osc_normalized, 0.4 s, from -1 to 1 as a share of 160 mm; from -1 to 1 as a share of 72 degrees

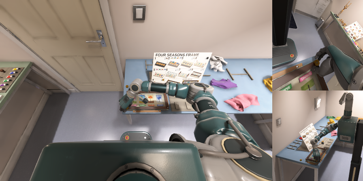R 323 64 832, 2 0 -100, -65 76 -1, 28, tips 15 25 124, 24 68 125, 7 69 126, -10 40 66, -22 40 59. Base. Head 0 62. Camera 118 -3 1495, 47 0 -88, 0 -100 0

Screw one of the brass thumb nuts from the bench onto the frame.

[0.013, 0.005, -0.001, -0.002, -0.002, 0.630, 0.39, 0.000, 0.000, 0.000, 0.000, 0.000, 0.000, 0.000, 0.000, 0.000, 0.000, 0.000, 0.000, 0.006, -0.007, 0.004, 0.000, 0.000, 0.000, 0.000, 0.000]
